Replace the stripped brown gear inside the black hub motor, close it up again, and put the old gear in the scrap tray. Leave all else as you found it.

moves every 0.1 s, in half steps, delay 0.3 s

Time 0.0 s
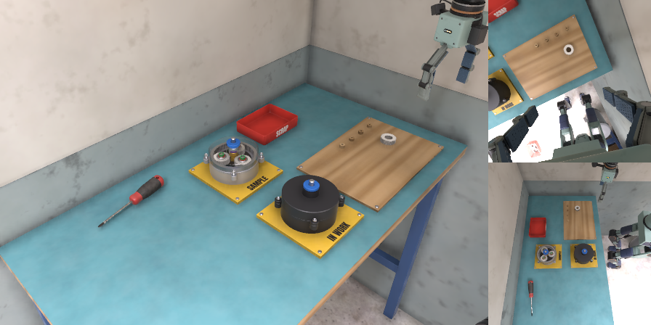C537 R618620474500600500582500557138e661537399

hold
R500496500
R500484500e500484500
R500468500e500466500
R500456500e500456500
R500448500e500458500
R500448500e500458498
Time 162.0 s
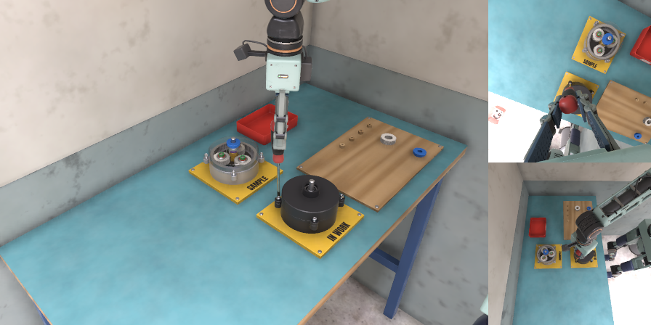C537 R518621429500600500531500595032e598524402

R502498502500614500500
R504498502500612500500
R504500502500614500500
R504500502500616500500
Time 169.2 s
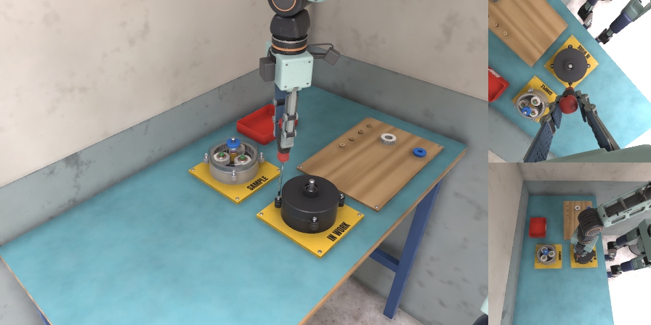C537 R520621430500600500528500404032e592522389

R496504502500390498500
R496504502500386498500
R496504500500386500500
R498504500500386500500
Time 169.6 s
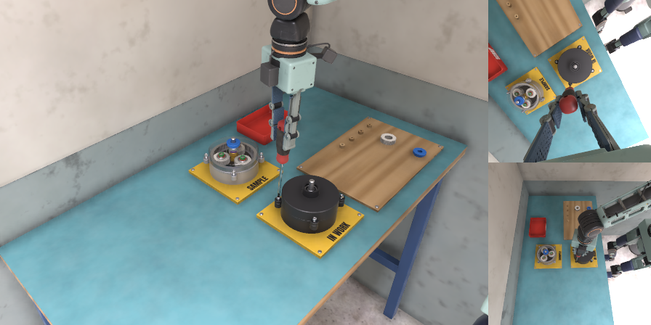C537 R520622430500600500567500426032e594522393

R496504498500386500500
R496504498500384498500
R498504498500384498500e510508528
R500504498500384500500
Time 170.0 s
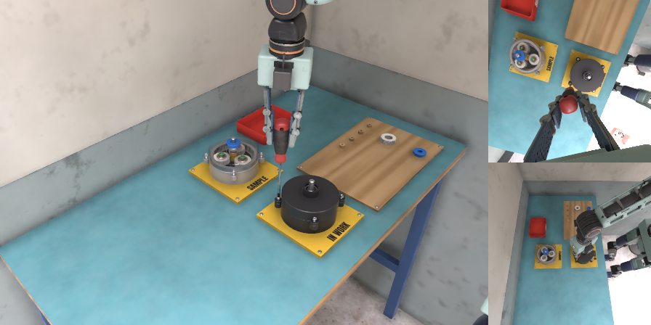C537 R519622430500600500600500501032e595523397

R500504498498384500500
R500504498500384498500
R500504498500384498500
R502504498500384500500
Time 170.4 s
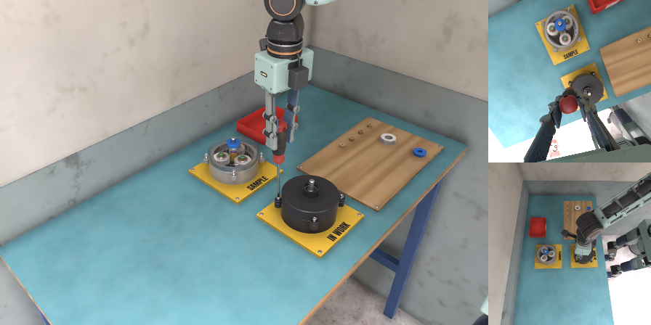C537 R518622430500600500565500576032e597524402

R504504500500384500500e514512532
R502504500500384498500
R504504502500386498500
R504506502500386500500
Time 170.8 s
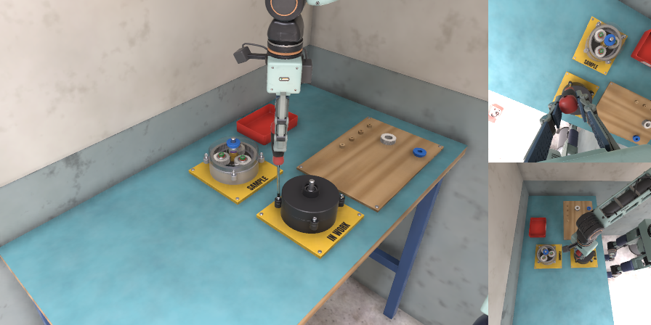C537 R519622429500600500484500599032e600526407

R504506502500386500500
R504506504500384498500
R502506504500386498500
R504506506500394500500e512520536
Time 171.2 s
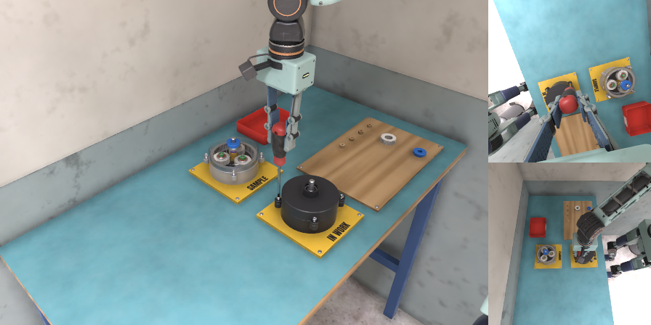C537 R519622429500600500415500553032e603529413

R502506504500432500500
R502506504500476500500
hold
hold
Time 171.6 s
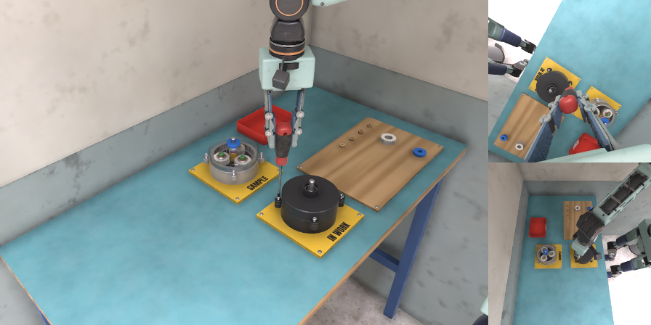C537 R520622429500600500403500477032e605532419

R500498502
R500490502502508500500
R500490500502548500500
R498494498502590500500
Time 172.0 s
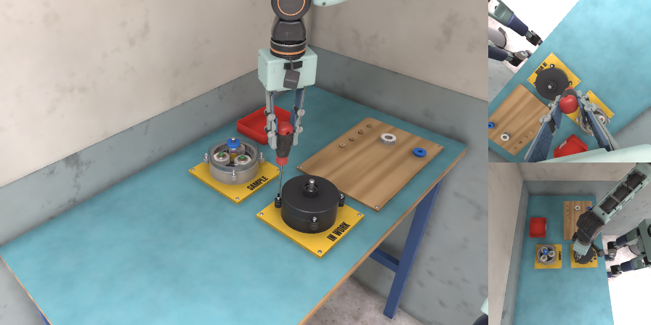C537 R520622429500600500404500473032e605532419

R496498498500610500500
R496498498500612500500
R496498500500612502500
R496498500500614502500e492490476
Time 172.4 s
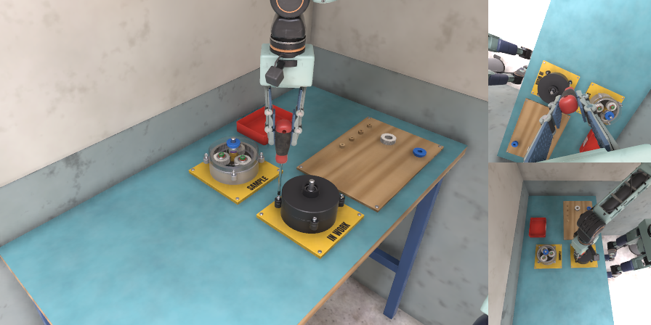C537 R519621429501600500404501528032e603529414

R498500500500614500500
R498500502500616500500
R496498502500614500500
R498498502500614500500
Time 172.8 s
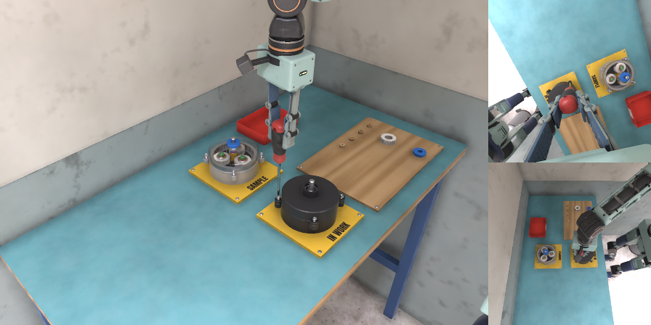C537 R519621429500600500458500591032e601526408

R500500504500614500500
R500500504500614502500
R502498502500614502500
R502498502500616500500e494494484
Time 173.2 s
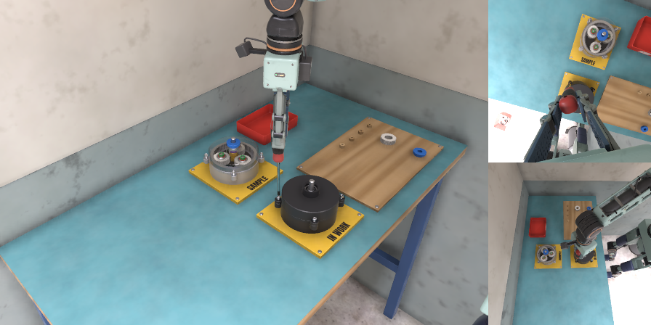C537 R518621430500600500541500591032e598525402

R502500504500614500500
R504502504500614500500
R504500500500614500500
R504498500500616500500
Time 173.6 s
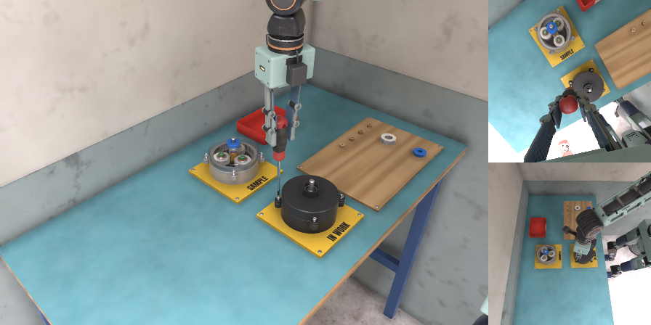C537 R519621430500600500596500529032e596523398

R504498500500614500500
R504498500500616500500
R504498498500614500500
R504500498500608500500
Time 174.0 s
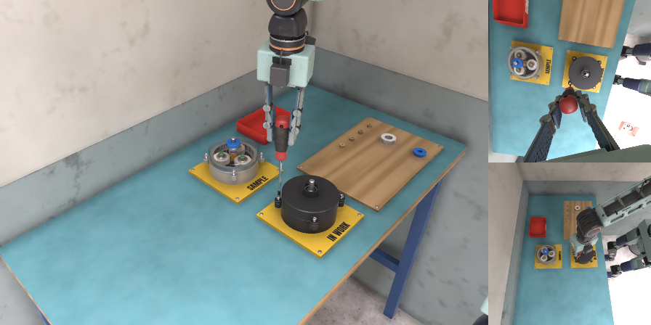C537 R520621431500600500585500447032e594522393

R502500500500564500500
R500502500500522500500
hold
R500504500
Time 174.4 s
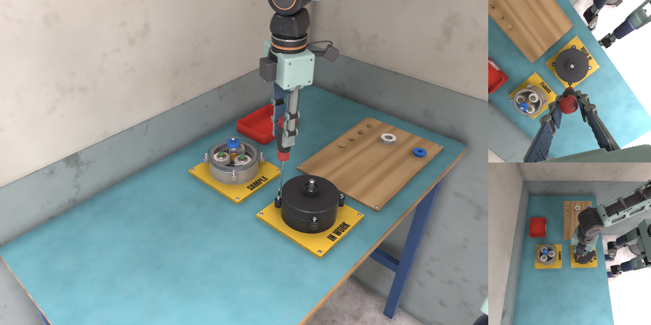C537 R520621430500600500530500404032e593522390

R500508500500500500500
R500512500500492500500
R500508500500452500500
R498504502500408500500
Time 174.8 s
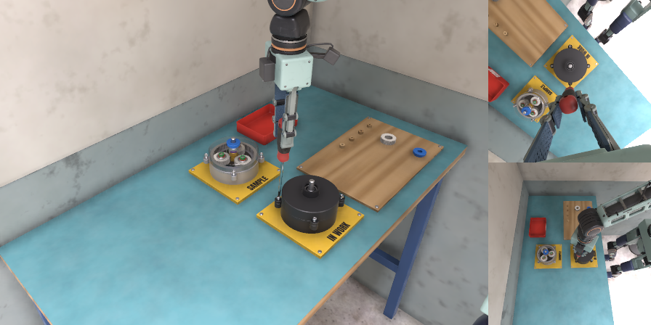C537 R520622430500600500528500404032e593522390

R496504502500388500500e510506528
R496504502500382498500
R496504500500382500500
R496504500500382500500
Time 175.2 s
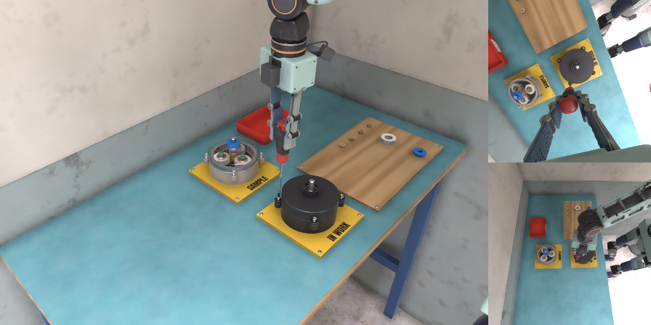C537 R520622431500600500575500434032e594522393

R496504498500384500500
R496504498500384500500
R498504498500382500500
R498504498500380500500e510508530
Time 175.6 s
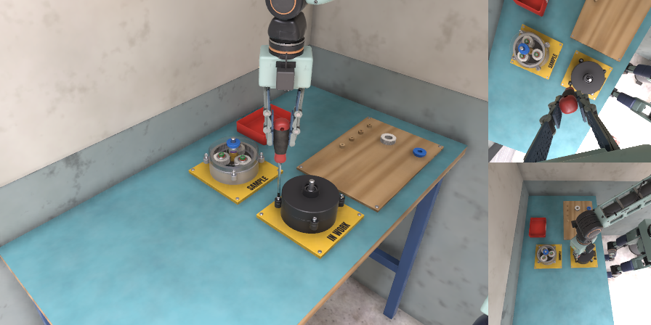C537 R519622430500600500599500514032e595523397

R500504498500384498500
R500504498500384498500
R502504498500382500500
R502504498500384500500
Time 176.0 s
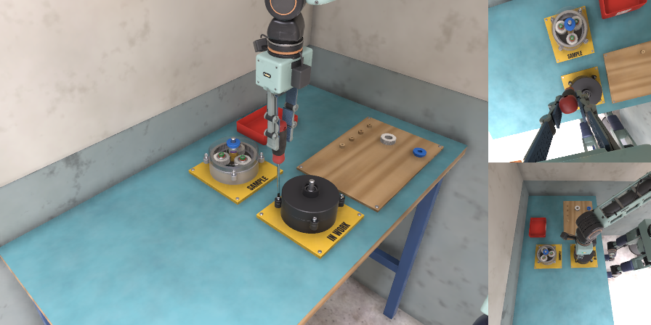C537 R518622430500600500552500585032e598525402

R502504500500384498500e512512532
R502504500500384498500
R504504502500382498500
R504504502500382500500
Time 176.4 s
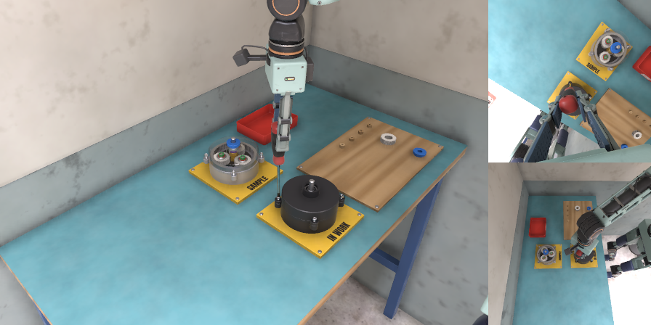C537 R519622429500600500469500595032e600526408

R504504502500382500500
R504504504500384498500
R504506504500382498500e512524538
R502506506500384500500
